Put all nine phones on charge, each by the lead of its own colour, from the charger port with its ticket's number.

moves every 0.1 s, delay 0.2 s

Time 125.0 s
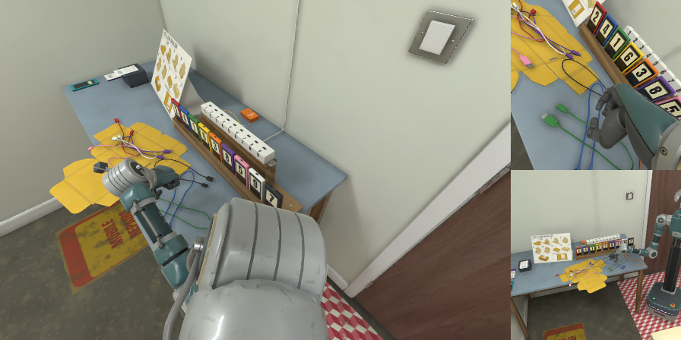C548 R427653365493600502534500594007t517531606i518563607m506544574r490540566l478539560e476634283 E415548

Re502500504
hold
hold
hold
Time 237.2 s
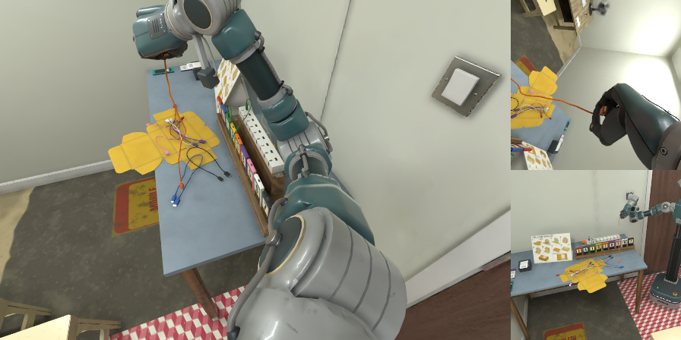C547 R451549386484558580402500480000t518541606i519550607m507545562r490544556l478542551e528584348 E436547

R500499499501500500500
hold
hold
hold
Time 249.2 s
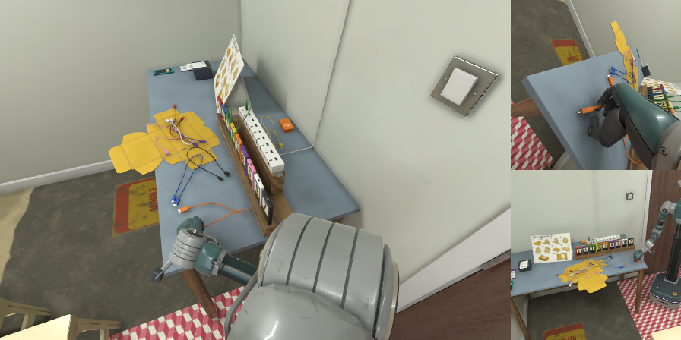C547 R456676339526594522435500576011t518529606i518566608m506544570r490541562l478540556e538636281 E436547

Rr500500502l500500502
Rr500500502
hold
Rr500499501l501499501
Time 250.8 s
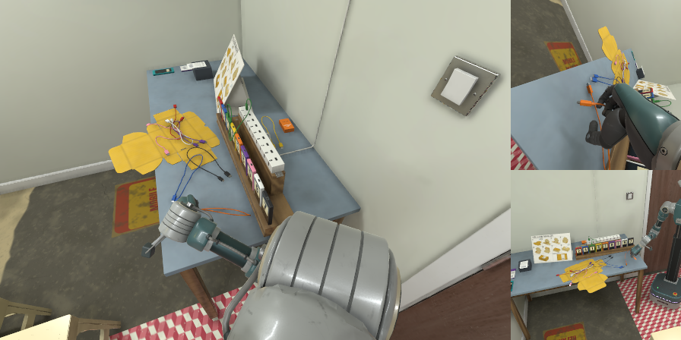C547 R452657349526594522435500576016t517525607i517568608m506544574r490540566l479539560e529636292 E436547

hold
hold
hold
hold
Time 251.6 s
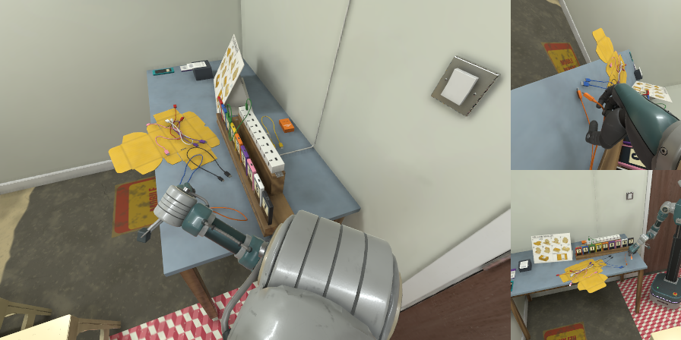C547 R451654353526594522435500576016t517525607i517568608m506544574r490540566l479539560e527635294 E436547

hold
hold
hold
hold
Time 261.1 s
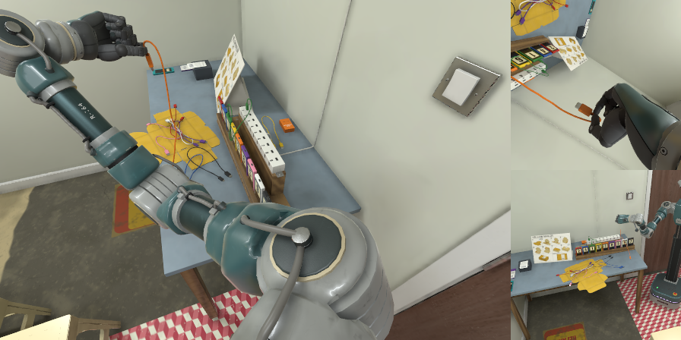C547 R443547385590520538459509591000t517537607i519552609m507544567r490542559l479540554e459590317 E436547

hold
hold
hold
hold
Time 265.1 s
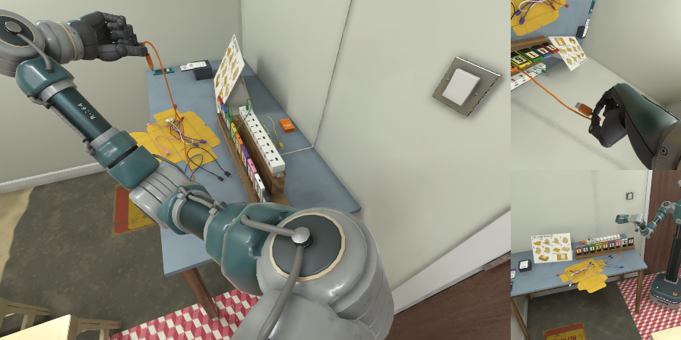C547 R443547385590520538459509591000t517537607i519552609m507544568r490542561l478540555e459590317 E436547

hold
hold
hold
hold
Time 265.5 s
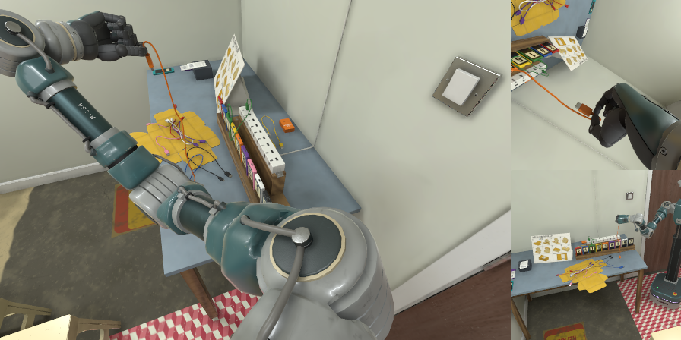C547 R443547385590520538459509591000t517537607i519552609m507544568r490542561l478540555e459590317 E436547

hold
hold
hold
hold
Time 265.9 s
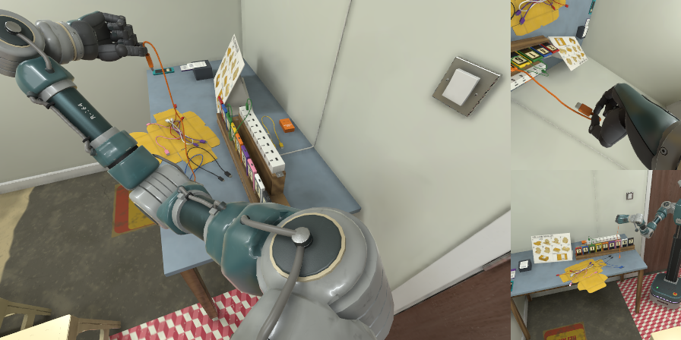C547 R443547385590520538459509591000t517537607i519552609m507544568r490542561l478540555e459590317 E436547

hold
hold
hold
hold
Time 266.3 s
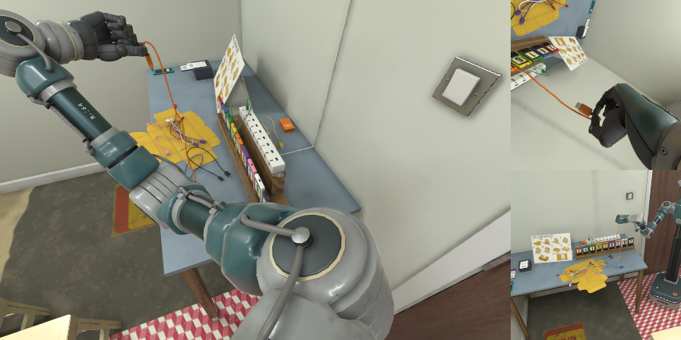C547 R443547385590520538459509591000t517537607i519552609m507544568r490542561l478540555e459590317 E436547

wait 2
R501510498
R501523499
R502536501
R506543504
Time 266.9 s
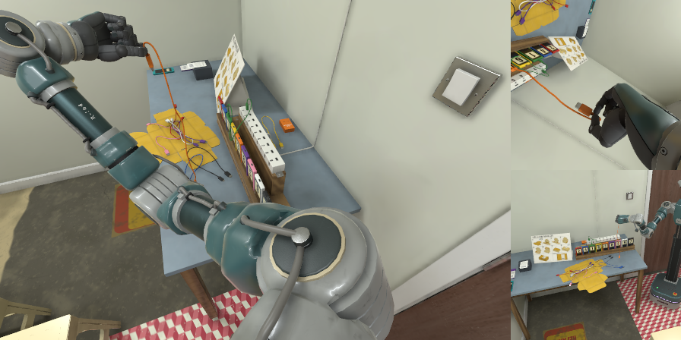C547 R443550385590520538459509591000t517537607i519552609m507544568r490542561l478540555e460593317 E436547

R514547513
R523546523
R531540533
R536535538
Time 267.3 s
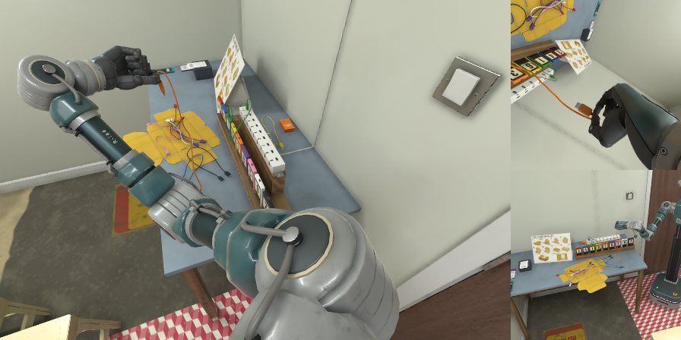C547 R446566388590520538459509591000t517537607i519552609m507544568r490542561l478540555e466602316 E436547

R537532541500500501500m500500501r500499501
R537531541
R537531540
R537531540m500500501l501499501
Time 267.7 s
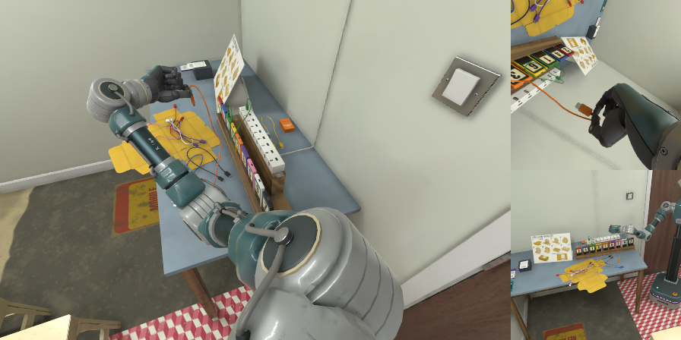C547 R461583407590520538460509591000t517537607i519552609m507544569r490541561l478540555e481611321 E436547

R537531540r500500501
R537531540
R537531540m499500501
R537531540
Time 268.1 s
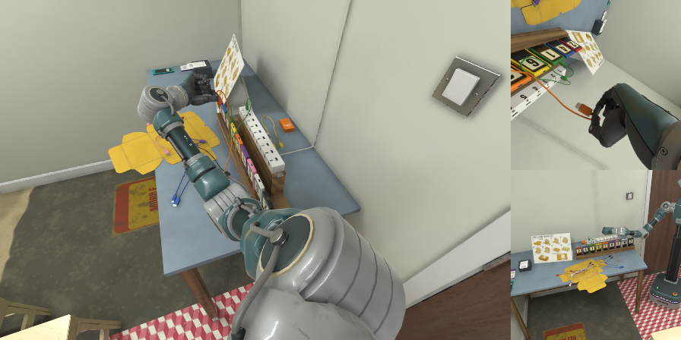C547 R476596424590520538460509591000t517537607i519552609m507544569r490540562l479539556e492612326 E436547

R535529538
R532528534
R526527527
R520526519
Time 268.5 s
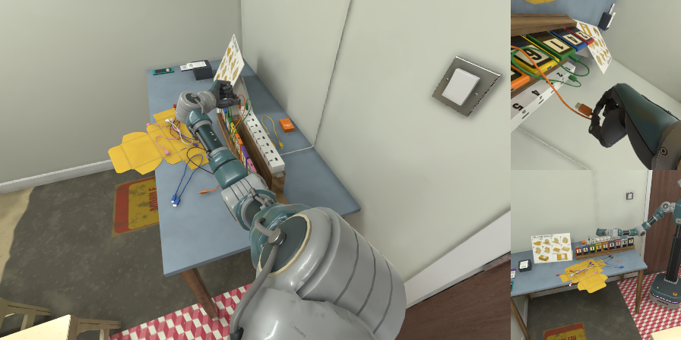C547 R490609441590520538460509591000t517537607i519552609m506543570r490541562l479539556e499608332 E436547

R514524511
R509521505
R505512501
hold
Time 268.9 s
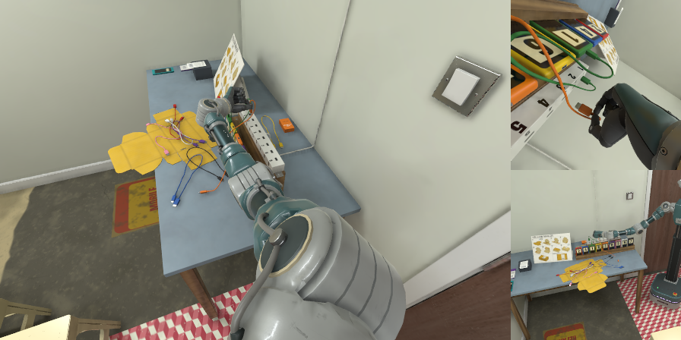C547 R498621449590520538460509591000t517537607i519552609m506543570r490541562l479539556e501605335 E436547

Rm500500499r500500499
Rl500501499
hold
hold
hold
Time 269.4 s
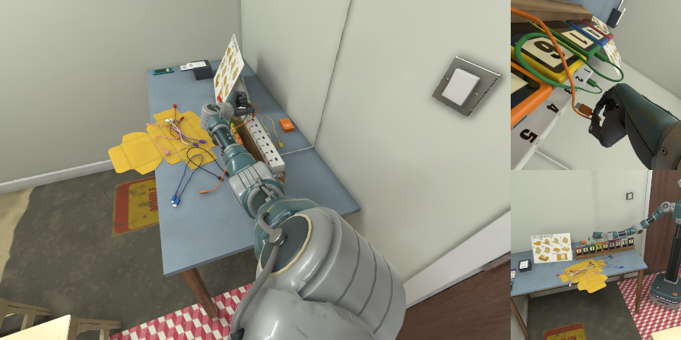C547 R498623450590520538459509591000t517537607i519552609m506543569r490541562l478540556e501605335 E436547

hold
R501498497
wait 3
R501500499500499501500
R501502499499497503500
R502503499499496504500
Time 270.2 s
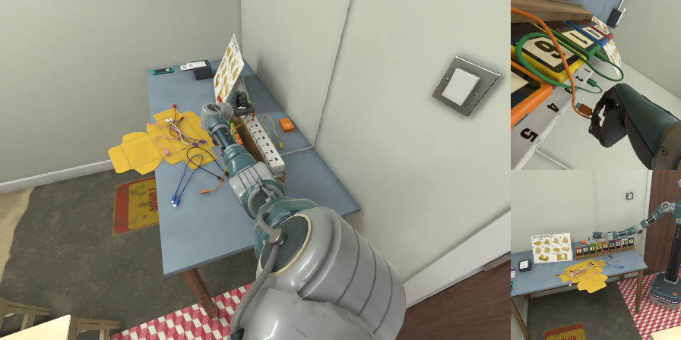C547 R498623450590520538459509591000t517537607i519552609m506543569r490541562l478540556e502605335 E436547

R502503498499496503500r500501499
R502502498500497502500m500500499
R501502498
R501505498
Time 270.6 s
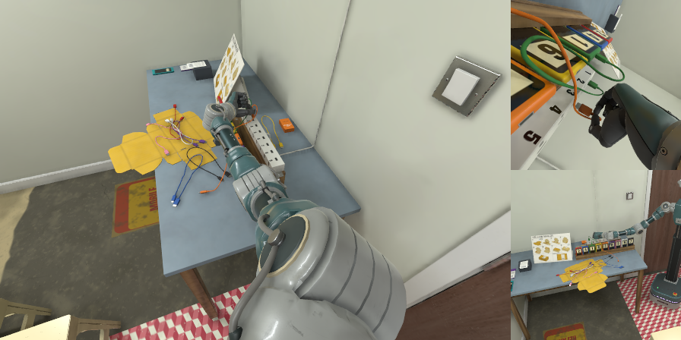C547 R499625450587525543454508588000t517537607i519552609m506543569r490541561l478540556e504608333 E436547

R501506498
R501504498
hold
hold
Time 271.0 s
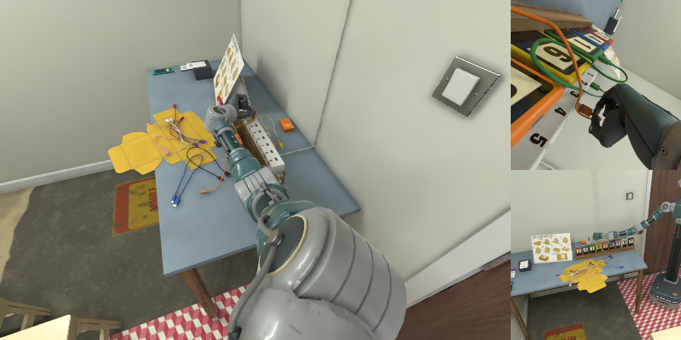C547 R499626451586525543453508588000t517537607i519552609m506543568r490541561l478540555e504608334 E436547

Rm500500501r500500501
hold
R501502498503500502500
R501502498507500503500t501506497
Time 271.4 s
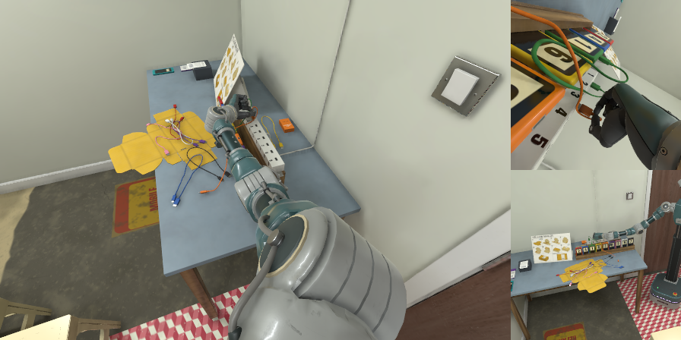C547 R499627451586525543453508588000t517537607i519552609m506543569r490541561l478540555e504608334 E436547

R501505497t501505498
R501507497502500501500m500500501l501499501
R501509498
R501509498t502507497i502493496
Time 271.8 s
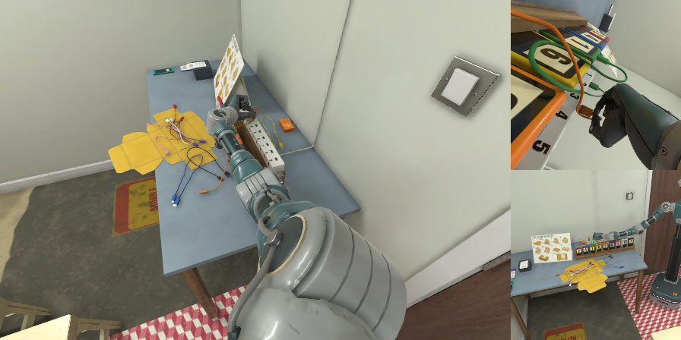C547 R499627451586525545453501588000t516537607i519552609m506543569r490541562l478540555e505609333 E436547

R501508497
R501508497t502508496i502491494m500500499r500500499l500501499
hold
Rt502509495i501490493m500501498
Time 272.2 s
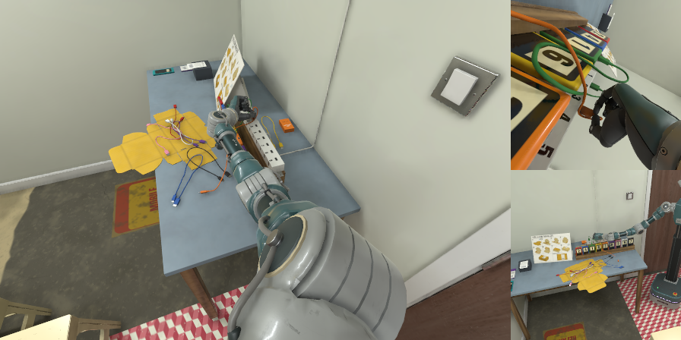C547 R499628452586525546453499588000t517538607i521553609m506543570r490541562l479539556e505608334 E436547

hold
Rt503510494i503489492r500500499l500500499
hold
Rt503511493i503488492m500500499r500500498l500500499
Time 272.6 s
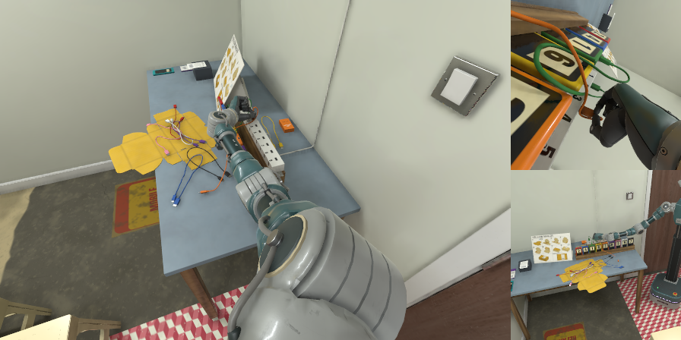C547 R499628452586525545453500588000t516538607i519553609m506544568r490541561l479540555e505608334 E436547

hold
R501504497t503513493i503487491m500500498l500500499
R501502497
R501499498t503513492i503486491r499501499
R501498498t503509494i502492493m500500501r500500501l501500501
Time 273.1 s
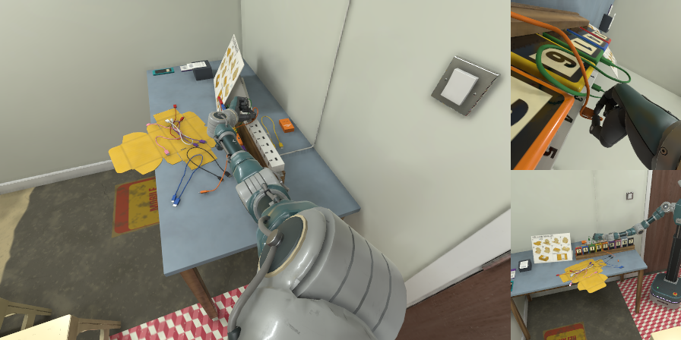C547 R499629451586525545453500588000t516538607i519552609m506544566r490541559l478540554e505609334 E436547

R501496498t502500498i500502497m500500502r500499504l501499503
Rt501494501i499510499m500498505l501499506
Rt500492502i498511500m500498505
Rt500494500m500499504r500500502l500500502
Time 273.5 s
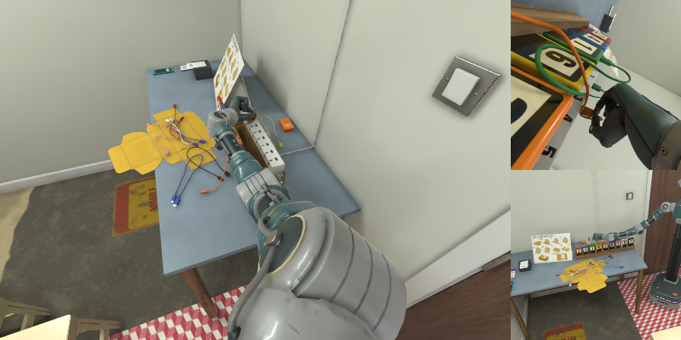C547 R499628451586525545453501588000t518537606i519554607m507544568r490541561l479539556e505609333 E436547

Rt500498499i500503500r500500502l500500501
Rm500501502r500500502
Rr500500502
R499497497m500501502
R492490493
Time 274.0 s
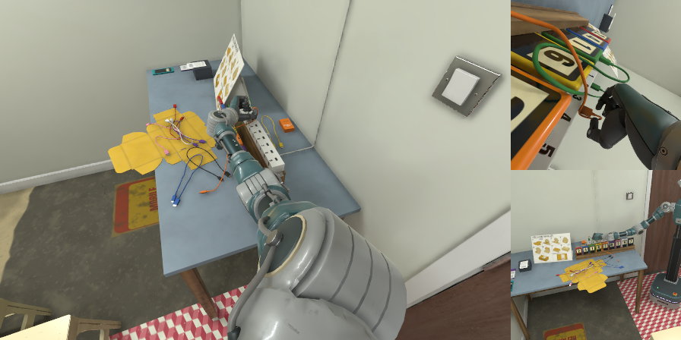C547 R499628451586525545453501588007t517531606i518564607m507543573r490540565l479539560e505609333 E436547

R484483486500502501500
R479480476498507505500
R477482466496511510500
R478486459493512518500
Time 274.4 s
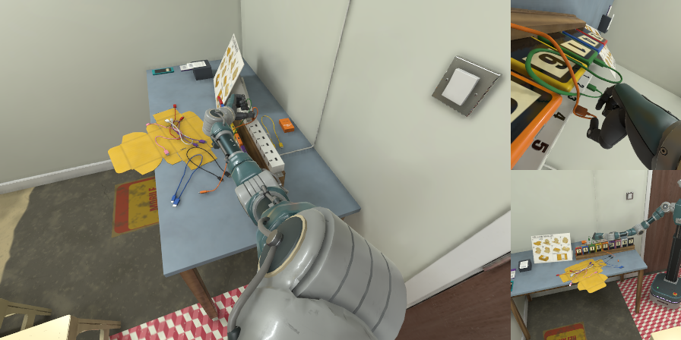C547 R496625448586526544454500589008t517531606i518564607m507544574r490540566l479539560e504610331 E436547

R481492455491511525500
R483498455491509530500
R485505456491508531500
R486516458491506531500
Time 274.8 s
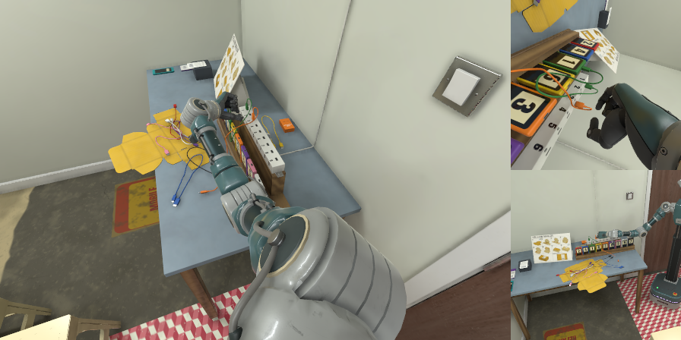C547 R486621430580554526469500595008t517531606i518564607m507544574r490540566l479539560e493615323 E436547

R487525460492505530500
R488533462493504529500
R489538463494503527500
R490543464495503526500e510522468
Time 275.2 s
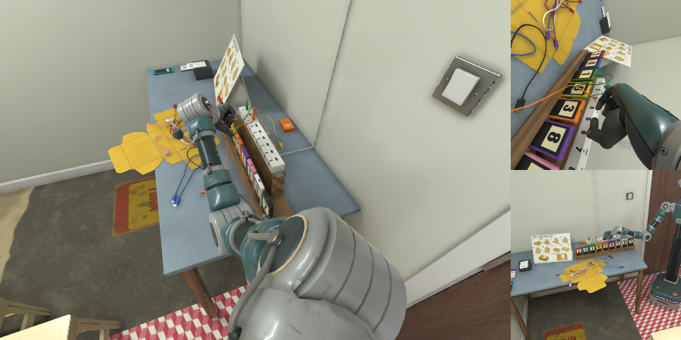C547 R479630413550586512477500597008t517531606i518564607m507544574r490540566l479539560e488622311 E436547

R490545466495503525500e528524472
R491544470495502525500e539522477
R490542473495501524500e541518479
R491538478496501522500e538514483
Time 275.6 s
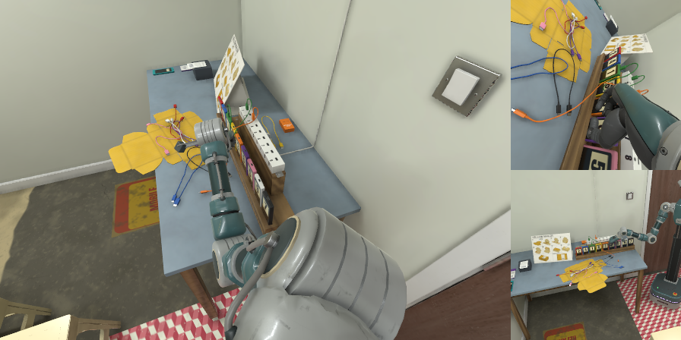C547 R474646400520598504480500598008t517531606i518564607m507544574r490540566l479539560e494629301 E436547

R491533483497501519500e534510487
R492528488498501513500e527505493
R493523492499500507500e520502498
R495514495e511500501
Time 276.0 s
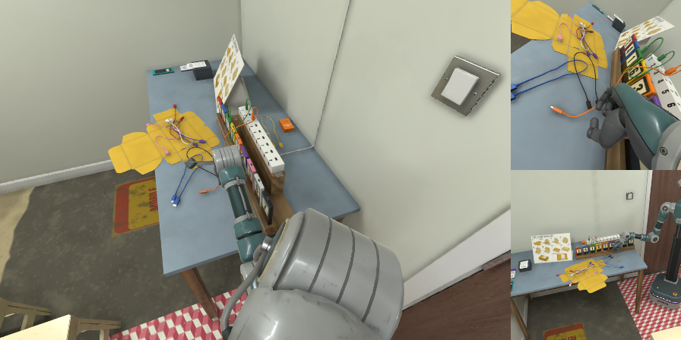C547 R468664390486599498482500598008t517531606i518564607m507544574r490540566l479539560e512636293 E436547

hold
R500499499500500500500
hold
R499499499
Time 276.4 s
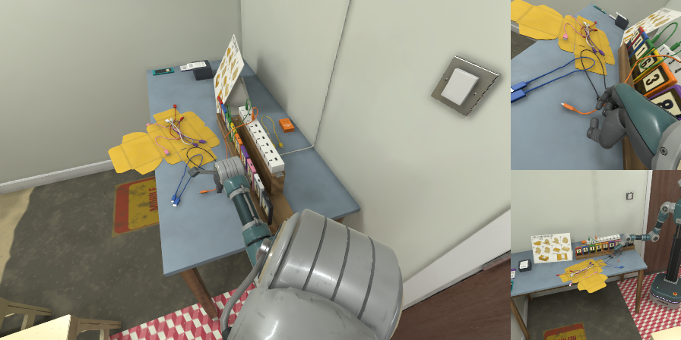C547 R466669389483598497482500598008t517531606i518564607m507544574r490540566l479539560e515636292 E436547

R490502498e501499505
R479507496500500499500e500498508
R473511495e493498507
R471512495500499499500e491497507
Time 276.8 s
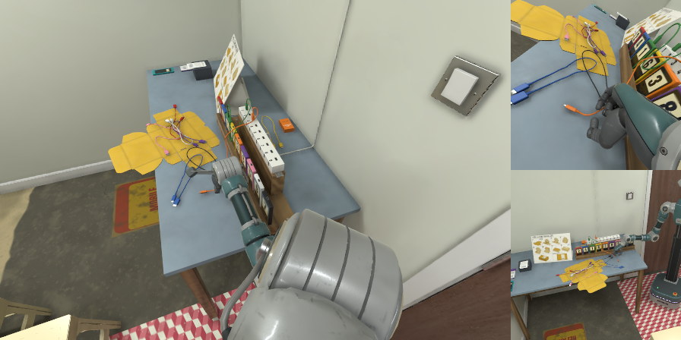C547 R462670388483599497482500598008t517531606i518564607m507544574r490540566l479539560e514636294 E436547

R478514495e498497508
R489514497e502498506
R497509494e502500500
R500502492501500500500
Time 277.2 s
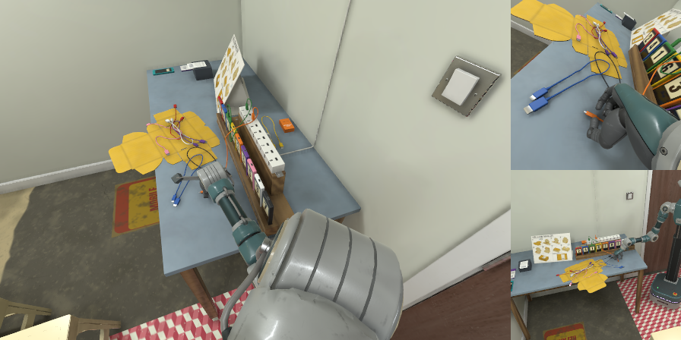C547 R453676387485599496481501598008t517531606i518564607m507544574r490540566l479539560e513635296 E436547

R501499491
R502498492
R502497494
R503496496
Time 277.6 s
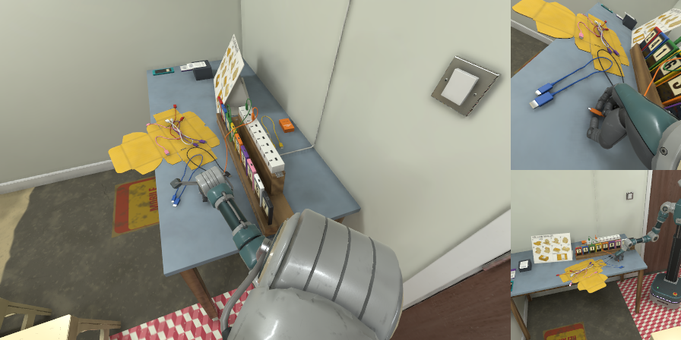C547 R453677385485599497481500598008t517531606i518564607m507544574r490540566l479539560e514636294 E436547

R508493499
R516490501500501501500
R523487504
R526485504
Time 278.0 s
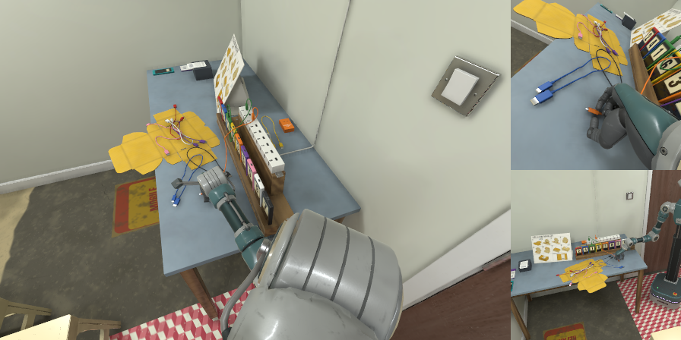C547 R455675384485599497481500598008t517531606i518564607m507544574r490540566l479539560e515636293 E436547

R523486504500500501500
R519489503
R511493501
R504497500
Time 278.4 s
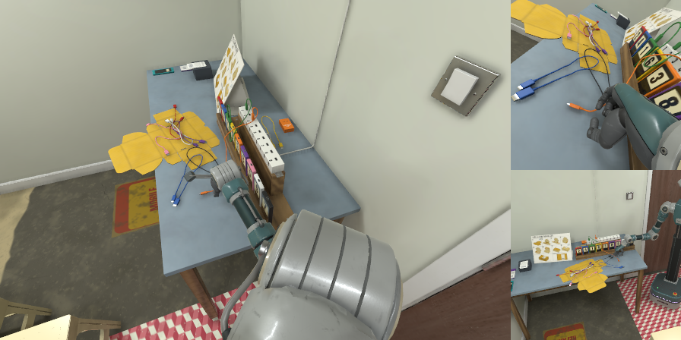C547 R465669386483599497482500598008t517531606i518564607m507544574r490540566l479539560e522636294 E436547

hold
hold
hold
hold
hold
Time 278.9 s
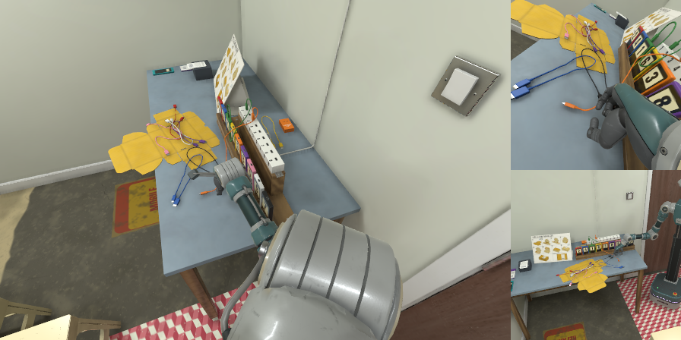C547 R466669386483599497482500598008t517531606i518564607m507544574r490540566l479539560e523636294 E436547

hold
R500500500
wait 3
R501487498
R501475498
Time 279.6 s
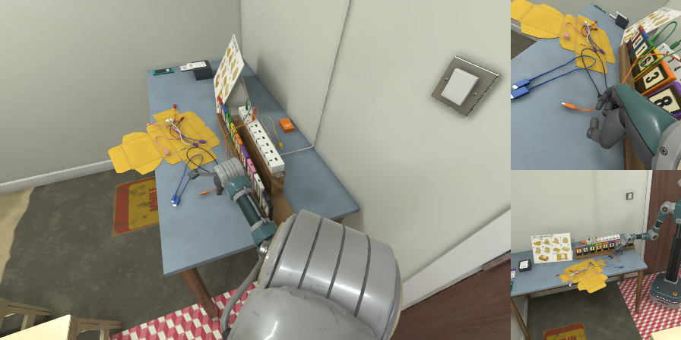C547 R466669387483599497482500598008t517531606i518564607m507544574r490540566l479539560e523635294 E436547

R500463499
R500457499500500499500
R500449499500500498500
R500443499500500498500
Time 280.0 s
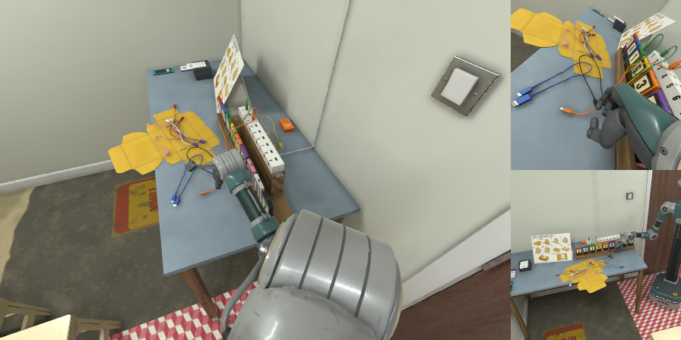C547 R466656387483599497482500598008t517531606i518564607m507544574r490540566l479539560e522634297 E436547

R500440499500499498500
R500441499500499498500
R500445499500500498500
R500449499500500498500
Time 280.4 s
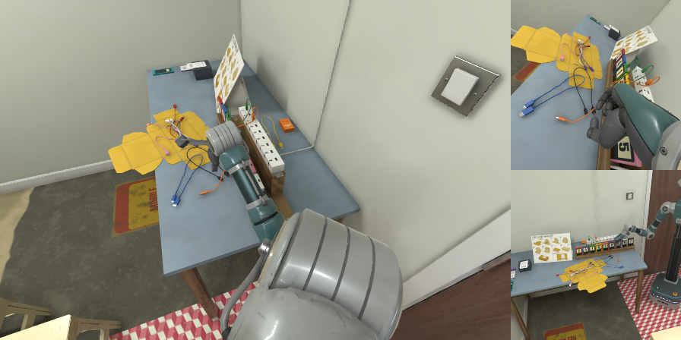C547 R466632387486599497482500598008t517531606i518564607m507544574r490540566l479539560e519630308 E436547

R500455499500500498500
R500461499
R500468499500500499500
R500474498
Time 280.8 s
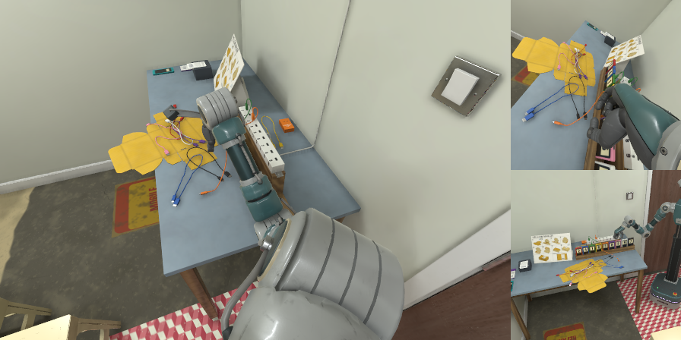C547 R466613387489599498482500598008t517531606i518564607m507544574r490540566l479539560e514623319 E436547

R500485498
hold
R501499499
R501499499
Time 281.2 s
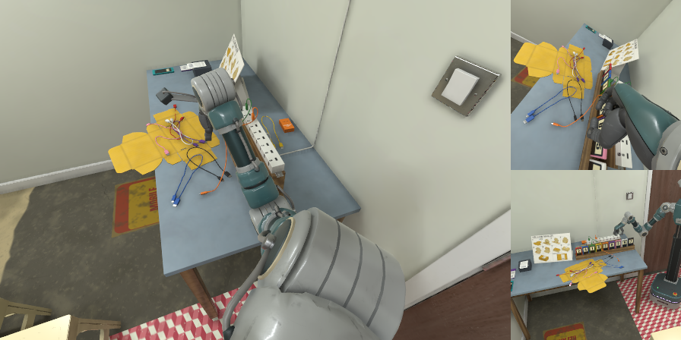C547 R466606386489599498482501598008t517531606i518564607m507544574r490540566l479539560e513620323 E436547

hold
R500501500500499501500
R500506503500498503500e495505493
R500514506499497506500e485511485
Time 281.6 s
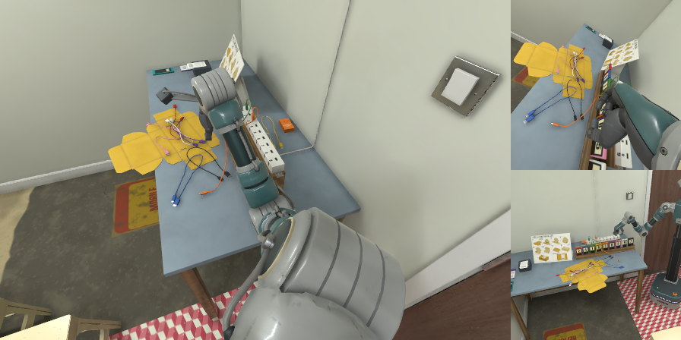C547 R466606387489599497481500598008t517531606i518564607m507544574r490540566l479539560e513620323 E436547

R500523507499496509500e476515476
R500533507499496510500e471516469
R501542505499497510500e468515465
R502548501498497509500e468512464
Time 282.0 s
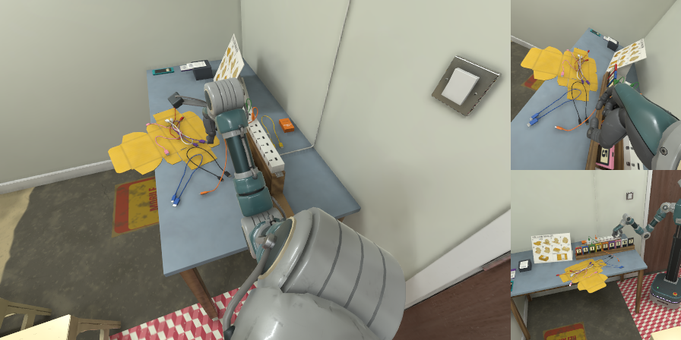C547 R466616390478597495476500597008t517531606i518564607m507544574r490540566l479539560e504626313 E436547

R501548496498498507500e471508467
R500542493499499504500e477505472
R500529493500499502500e485503481
R501514495500500501500e493501492
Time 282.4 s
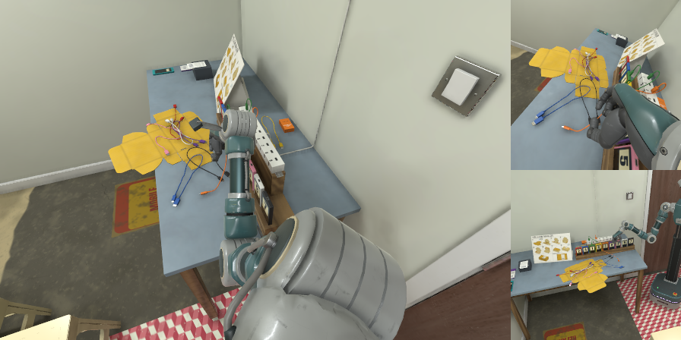C547 R465635390468594490473501596008t517531606i518564607m507544574r490540566l479539560e492630299 E436547

hold
hold
R500499499
hold
R501507499
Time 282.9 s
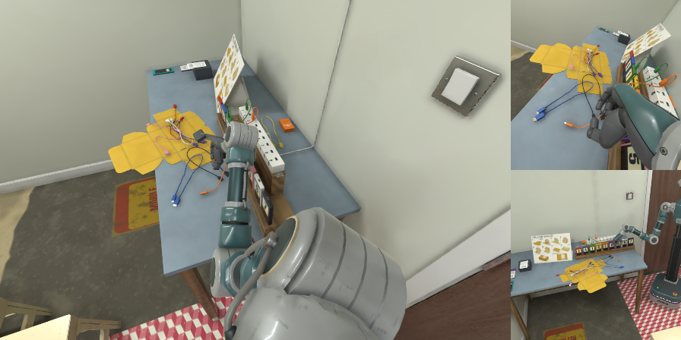C547 R465639389467594490473500596008t517531606i518564607m507544574r490540566l479539560e490630296 E436547

R504518500
R507531500
R508540500
R505544500
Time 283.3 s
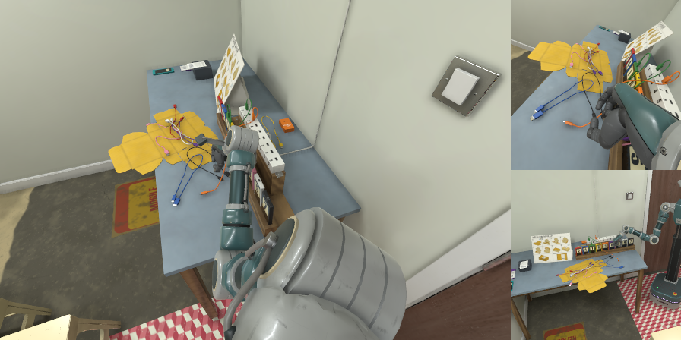C547 R467646389467594490473501596008t517531606i518564607m507544574r490540566l479539560e493631295 E436547

R500542499
R496535497
R493528496
R494518497
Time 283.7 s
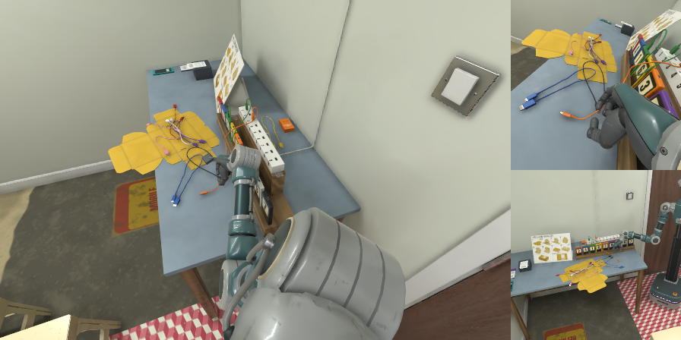C547 R467663389467594490472501596008t517531606i518564607m507544574r490540566l479539560e496634290 E436547

Re497499499
hold
hold
R499500498
